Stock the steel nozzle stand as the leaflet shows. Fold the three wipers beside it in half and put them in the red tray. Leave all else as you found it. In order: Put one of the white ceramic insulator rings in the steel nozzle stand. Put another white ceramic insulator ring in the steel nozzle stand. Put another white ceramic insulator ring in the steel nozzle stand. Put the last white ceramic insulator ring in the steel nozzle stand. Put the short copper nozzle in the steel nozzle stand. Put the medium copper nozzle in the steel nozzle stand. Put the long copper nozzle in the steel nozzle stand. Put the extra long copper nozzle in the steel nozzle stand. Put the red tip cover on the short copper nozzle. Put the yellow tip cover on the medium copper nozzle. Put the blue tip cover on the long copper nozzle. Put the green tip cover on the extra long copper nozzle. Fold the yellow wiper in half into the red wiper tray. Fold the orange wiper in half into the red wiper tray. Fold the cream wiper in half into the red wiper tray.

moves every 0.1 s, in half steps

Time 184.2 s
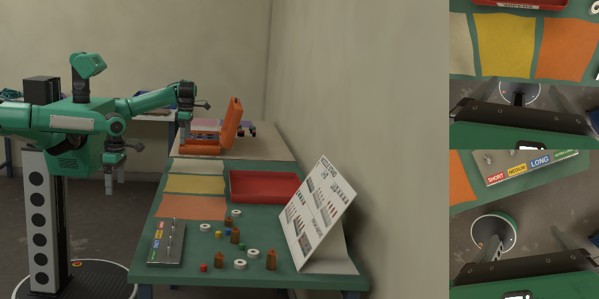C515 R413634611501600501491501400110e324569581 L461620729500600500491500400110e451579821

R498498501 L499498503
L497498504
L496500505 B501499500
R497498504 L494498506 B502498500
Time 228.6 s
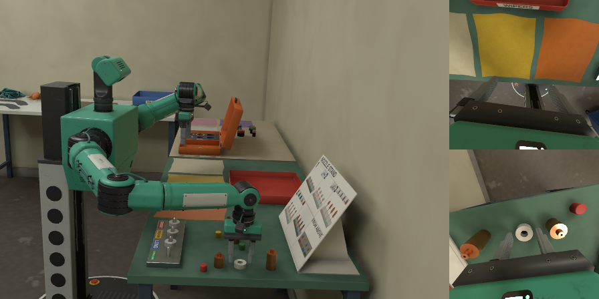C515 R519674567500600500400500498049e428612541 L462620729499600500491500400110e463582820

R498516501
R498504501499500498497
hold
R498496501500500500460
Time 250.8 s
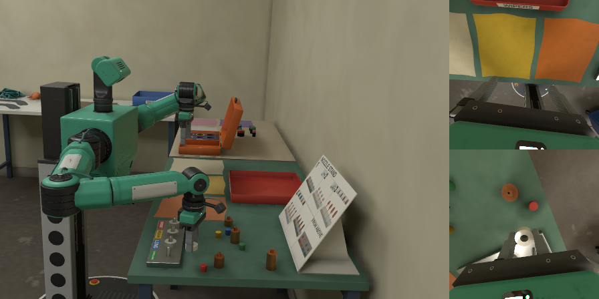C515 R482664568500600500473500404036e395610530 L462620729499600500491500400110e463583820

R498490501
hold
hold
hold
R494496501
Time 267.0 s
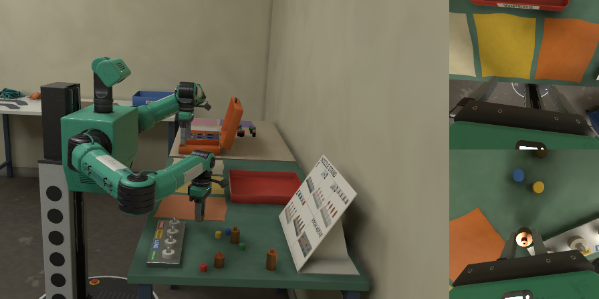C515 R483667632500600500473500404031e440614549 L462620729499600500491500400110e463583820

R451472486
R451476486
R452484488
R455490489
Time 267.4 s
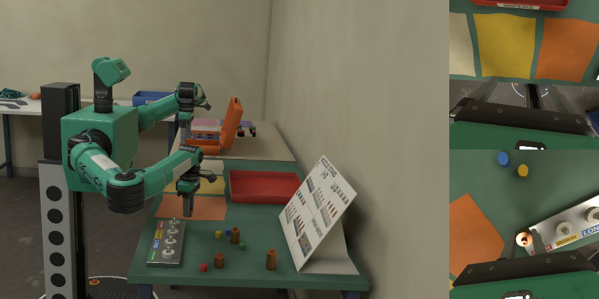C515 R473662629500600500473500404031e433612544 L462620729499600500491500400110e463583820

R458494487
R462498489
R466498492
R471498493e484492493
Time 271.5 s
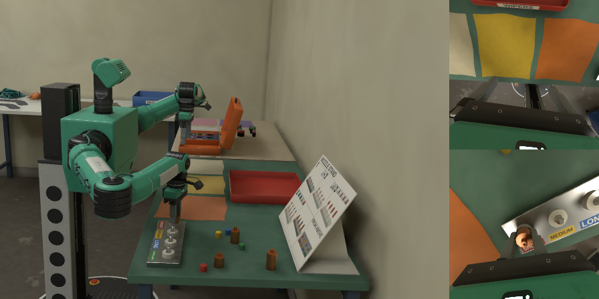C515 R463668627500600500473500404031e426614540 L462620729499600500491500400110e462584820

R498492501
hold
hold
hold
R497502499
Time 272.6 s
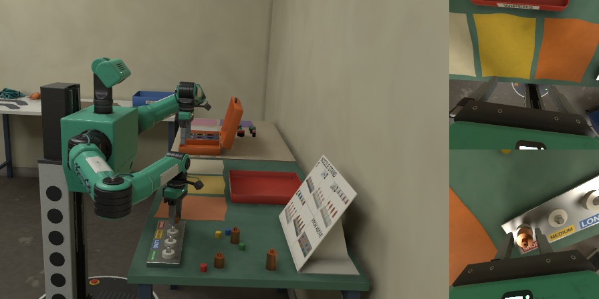C515 R463668627500600500473500404046e426614540 L462620729499600500491500400110e462583820

R500486500e501486502 Le503494501
R499470498
R499462498
R499460498
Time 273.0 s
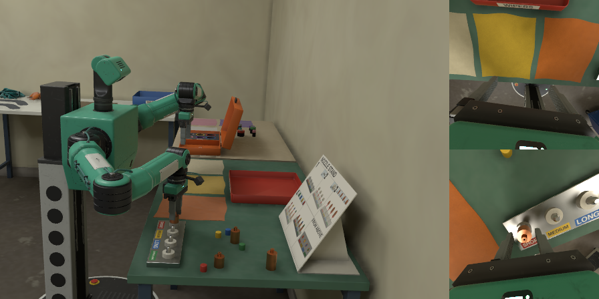C515 R463663626500600500473500404046e426611540 L461621729499600500491500400110e463582820

R506456490
R513460479
R522474465
R528488457500500500503
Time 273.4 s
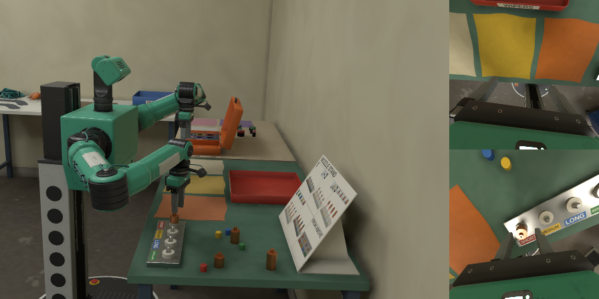C515 R466655622500600500473500404046e423608538 L462620729499600500491500400110e463582820

R533496449
R536500446
R537500443
R537498443
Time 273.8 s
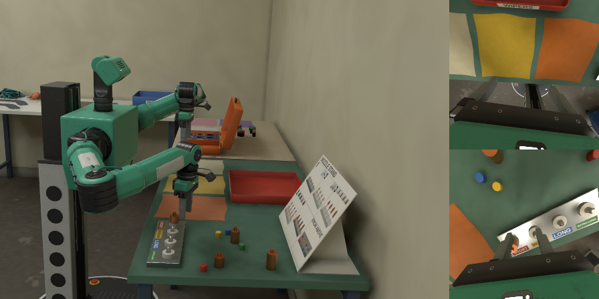C515 R474655610499600500473500404049e417609536 L462620729499600500491500400110e463582820

R538498440
R538500440
R539500439e488496495
R540498441e493496495
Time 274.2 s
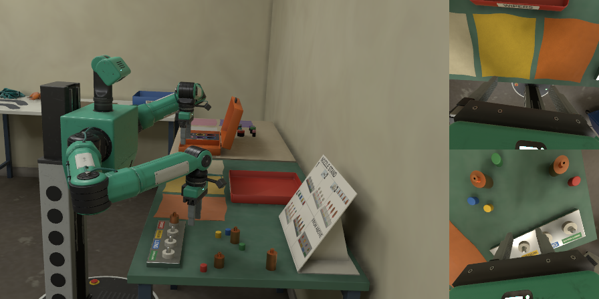C515 R481655598499600500473500404049e413609534 L462620729499600500491500400110e463582820

R539498442e495498498
R537500443499500498503
R537498443
R536498446
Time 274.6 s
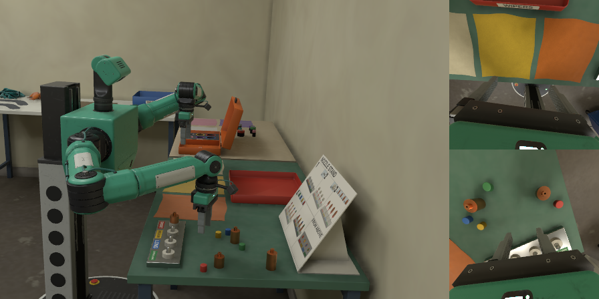C515 R491655583500600500473500404052e411609534 L462620729499600500491500400110e463582820

R533498449
R532500450
R529500454
R527504458
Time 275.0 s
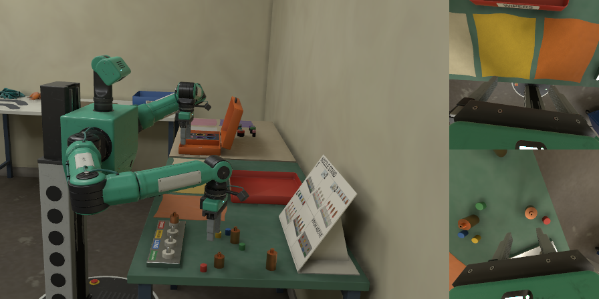C515 R498656572500600500473500404052e412609534 L462620729499600500491500400110e463582820

R523512467
R518520474
R511526482
R506526490
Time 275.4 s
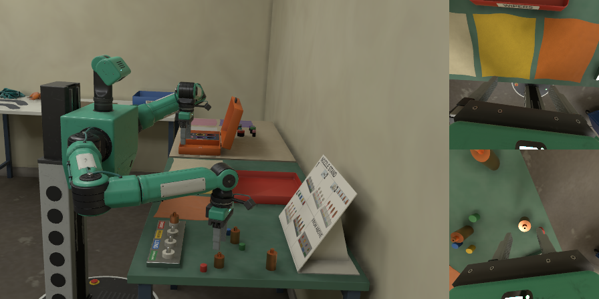C515 R502659566500600500473500404052e414610535 L462620729499600500491500400110e463582820

R502516495
hold
hold
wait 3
R497496504
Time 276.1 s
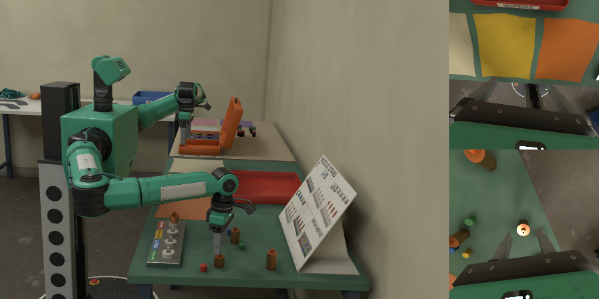C515 R503663565500600500473500404052e414611535 L462620729499600500491500400110e463582820

hold
hold
hold
R500508500
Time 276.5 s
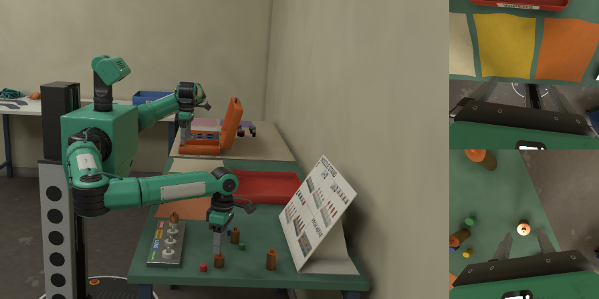C515 R503662565500600500473500404052e414611535 L462620729499600500491500400110e463582820

R501518502500500500497
R499526503
R499530503500500500496
R498532501
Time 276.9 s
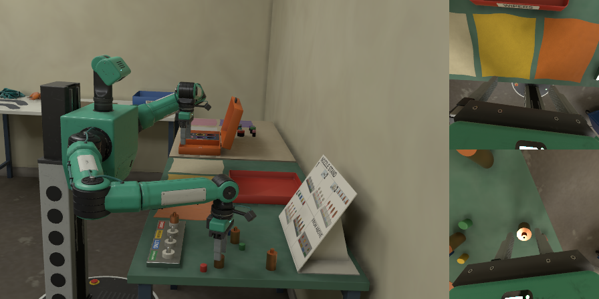C515 R503669566500600500473500404045e414612535 L462620729499600500491500400110e463582820

R500530500e503500501
R498526501e503500501
R499520503
R498512501
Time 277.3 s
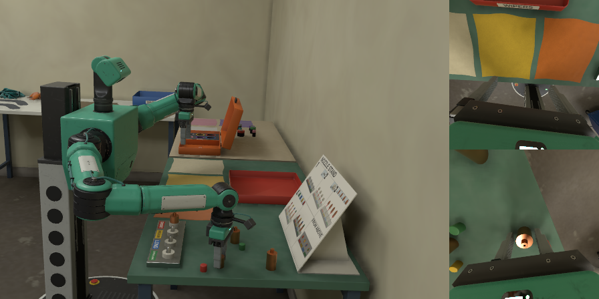C515 R503675566500600500473500404045e414613535 L462620729499600500491500400110e463583820

R498502501
hold
R498496501500500500460
R498496501500500500460
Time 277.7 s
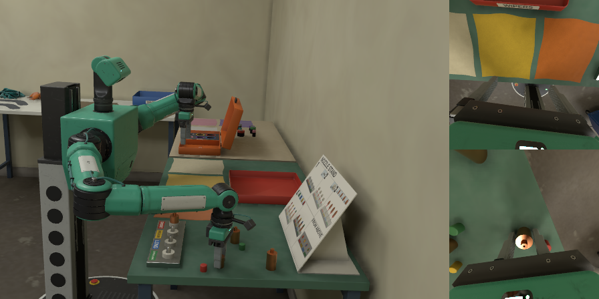C515 R503675565499600500473500404031e414613535 L462620729499600500491500400110e463583820

R498498501500500500463
R499498503
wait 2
R498486505
R494476510
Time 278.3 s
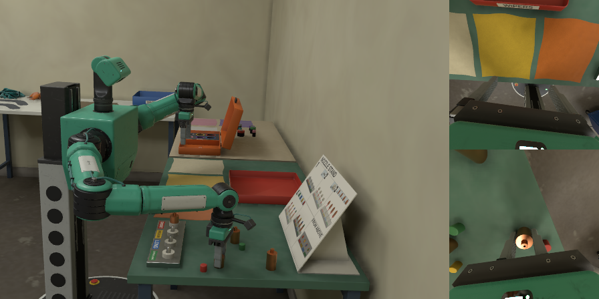C515 R503674566499600500473500404031e414613535 L462620729499600500491500400110e463583820

R490474519
R486478528
R483486535
R480492541
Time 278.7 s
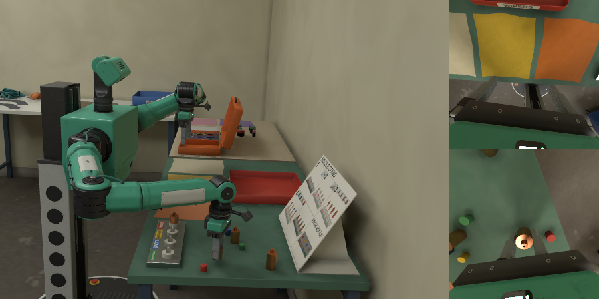C515 R502670570500600500473500404031e414612535 L462620729499600500491500400110e463583820

R477494545
R476494548
R475496550
R475496553
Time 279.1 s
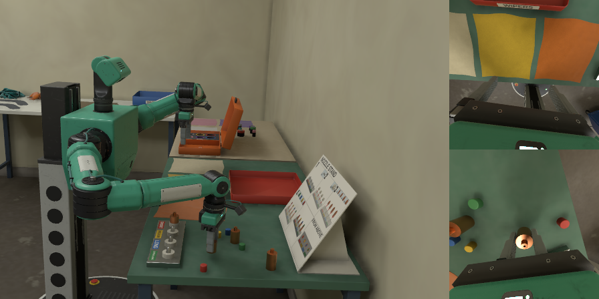C515 R496670581500600500473500404031e414613535 L462620729499600500491500400110e463583820

R473494554
R471494555
R472494557
R471492555
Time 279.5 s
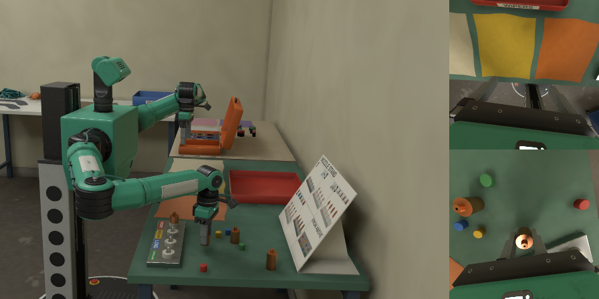C515 R491669593500600500473500404031e416613536 L462620729499600500491500400110e463583820

R467488551
R463482544
R459474537e500490500
R455472530e494486497
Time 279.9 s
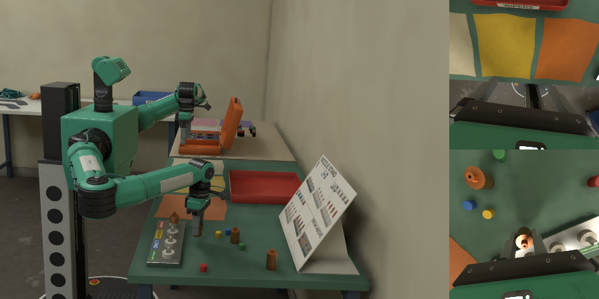C515 R484667602500600500473500404031e417612536 L462620729499600500491500400110e463582820

R455474525
R455478523
R456482515
R455488509
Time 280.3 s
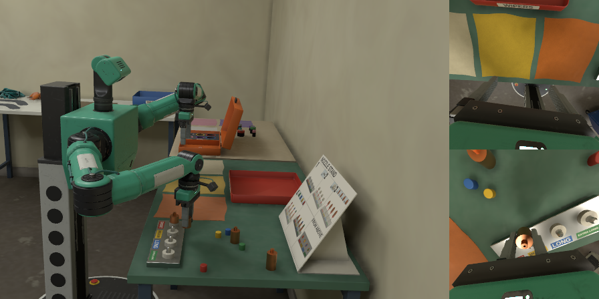C515 R474661607500600500473500404031e414610535 L462621729499600500491500400110e463582820

R456492504
R462496501
R466498501
R470498500
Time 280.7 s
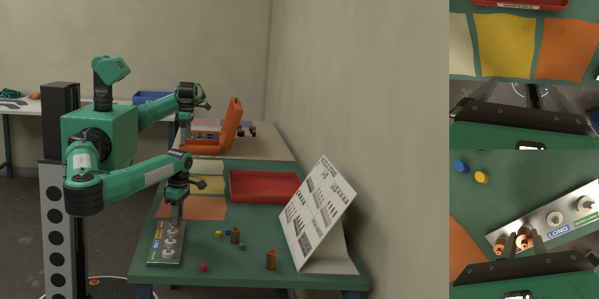C515 R465661608500600500473500404031e408610533 L462620729499600500491500400110e463582820

R482498501
hold
hold
hold
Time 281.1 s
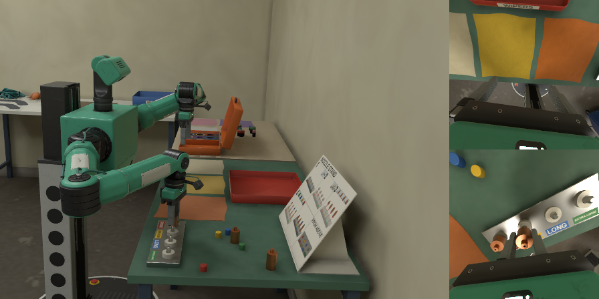C515 R463661608500600500473500404031e407610533 L462620729499600500491500400110e463582820

hold
R497502499
R497506499
R500510500
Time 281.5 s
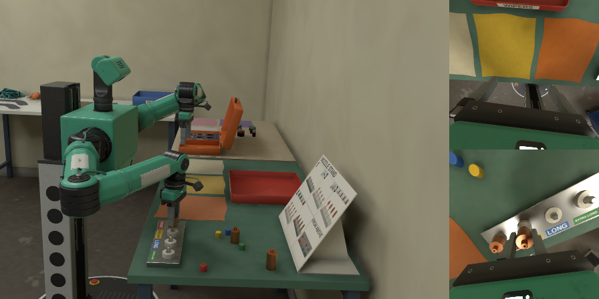C515 R463662607500600500473500404031e407611532 L462620729499600500491500400110e463582820

R500514500
R498516501
R497514502
R498512501
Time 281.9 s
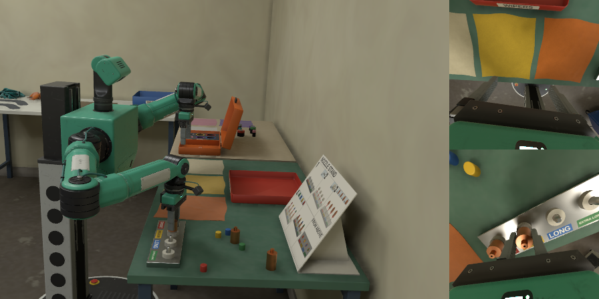C515 R463666607500600500473500404031e406612532 L462620729499600500491500400110e463582820

R498508501
R498504501
hold
hold
R498500501500500500515
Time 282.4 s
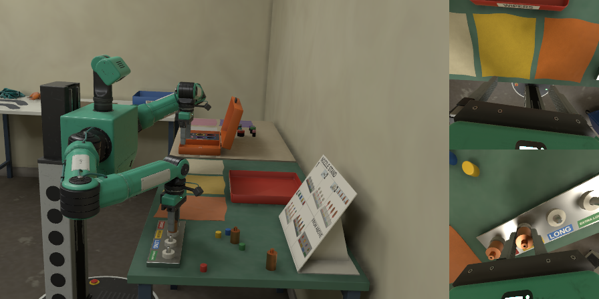C515 R463667607500600500473500404031e407612532 L462621729499600500491500400110e463582820

R498498501
hold
hold
hold
hold
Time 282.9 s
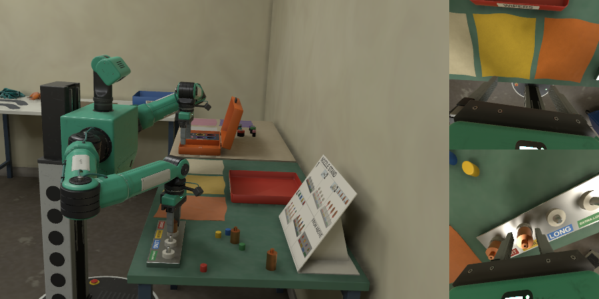C515 R463667607500600500473500404046e407612532 L462620729499600500491500400110e463582820

R498482501
R500466500
R503454501
R508452502e512482500
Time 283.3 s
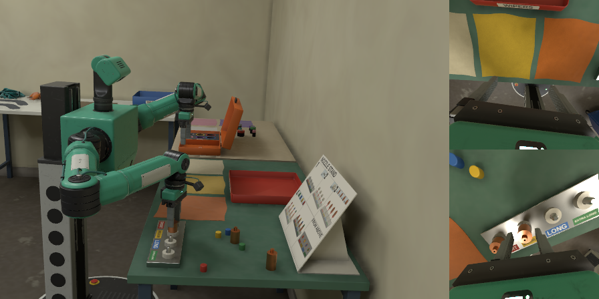C515 R464661607500600500473500404046e407611533 L462620729499600500491500400110e463582820

R526458501e526484506
R546468500500500500503e536492512
R560484501e545498516
R568494503e549498518
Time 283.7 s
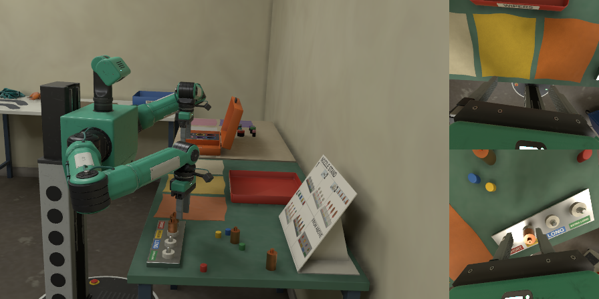C515 R473654607499600500473500404049e414608535 L462620729499600500491500400110e463582820

R571498504e553498521
R574498502
R574498502
R574498502
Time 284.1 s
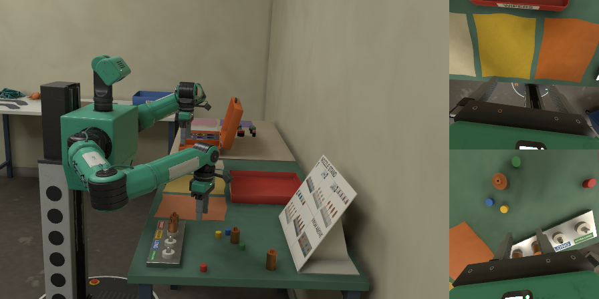C515 R489654608499600500472500404049e425608539 L462620729499600500491500400110e463582820

R574498502
R572498501499500498503
R565498502
R560500501
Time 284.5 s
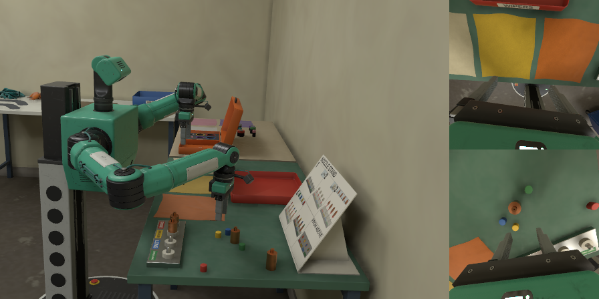C515 R505654608499600500473500404052e435609545 L462620729499600500491500400110e463582820

R556506501e536498523
R547512501e530498520
R531520501
R516526500
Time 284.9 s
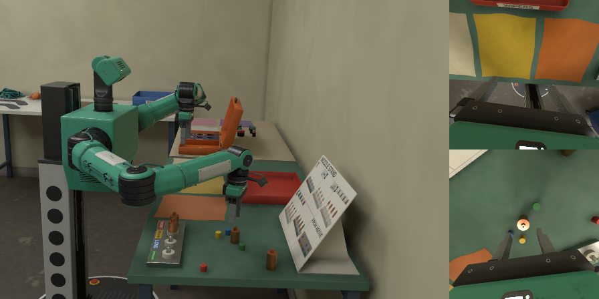C515 R515657608499600500473500404052e442609550 L462621729499600500491500400110e463582820

R504518500
R500506500
hold
hold
hold
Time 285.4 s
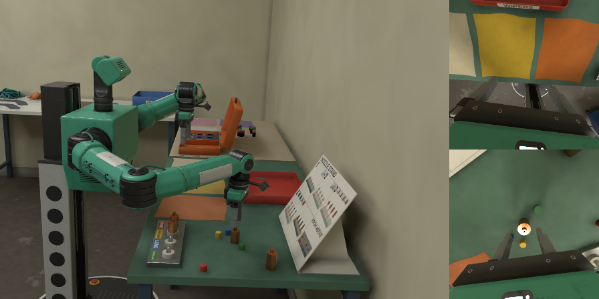C515 R516660608499600500473500404052e442610550 L462620729499600500491500400110e463582820

hold
R497498499
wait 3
R498510501
R500522500500500500497
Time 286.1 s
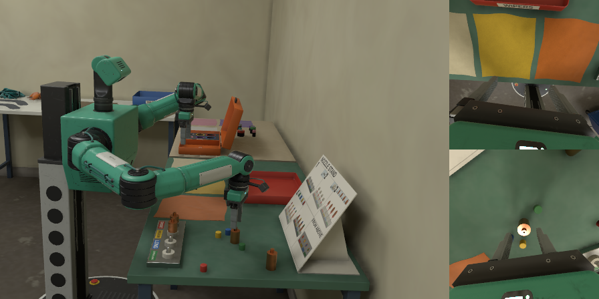C515 R516662608499600500473500404052e442610550 L462620729499600500491500400110e463582820

R500530500
R502534499499500498495
R500538500
R498538501
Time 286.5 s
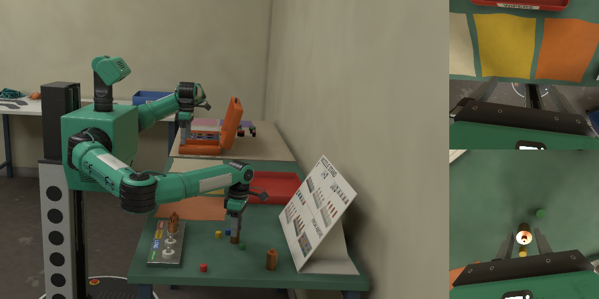C515 R516670608500600499473499404044e442613550 L462620729499600500491500400110e463582820

R498532501
R498524501
R497514499
hold
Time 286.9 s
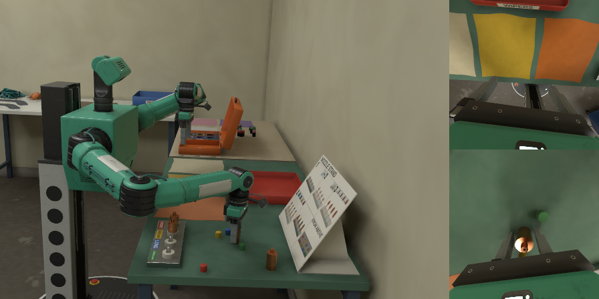C515 R516675608500600499473499404044e442616550 L462620729499600500491500400110e463582820

hold
R498496501502500499460
R498496501500500500460
R498498501500500500460
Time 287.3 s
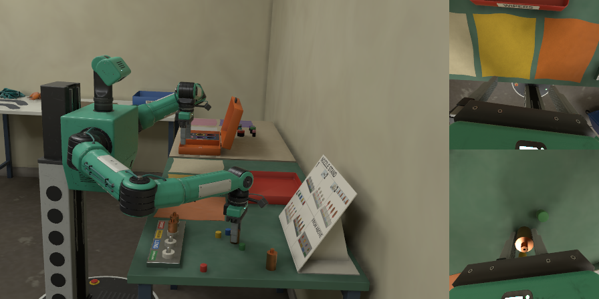C515 R516674608500600500473500404031e442616550 L462620729499600500491500400110e463582820

hold
hold
hold
R496488497
R491476496
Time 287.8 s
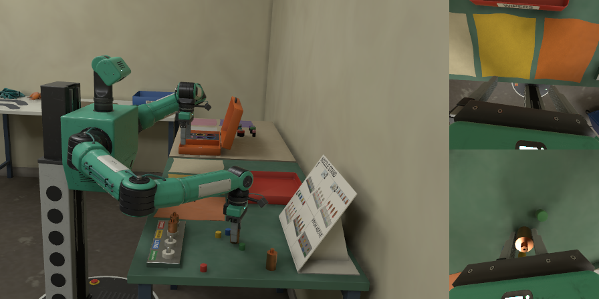C515 R516673608500600500473500404032e441616550 L462621729499600500491500400110e463582820

R483472491
R473476485
R464484481
R460490477
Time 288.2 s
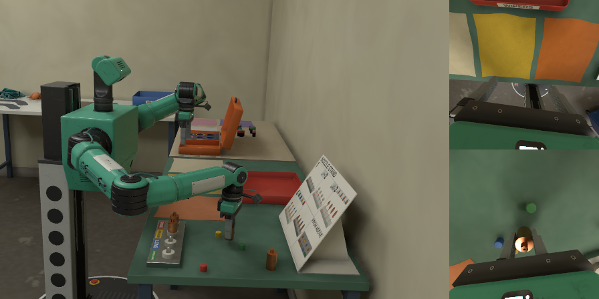C515 R510669604500600500473500404032e437614546 L462620729499600500491500400110e463582820

R457494476
R453494474
R452494472
R449494471
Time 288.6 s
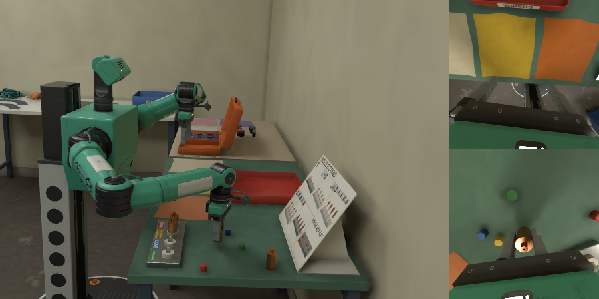C515 R500669598500600500473500404032e427614541 L462620729499600500491500400110e463582820

R447496470
R447494470
R447488475
R445482480
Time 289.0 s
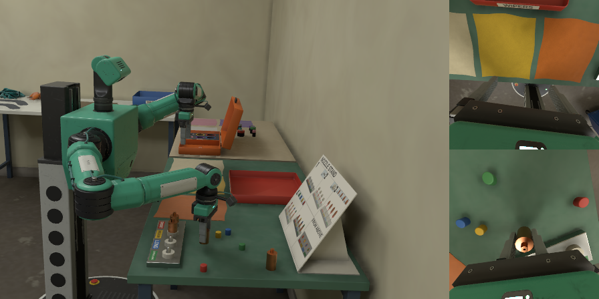C515 R489668592500600500473500404032e415613535 L462620729499600500491500400110e463582820

R446476485
R448472490
R449472494
R449474494
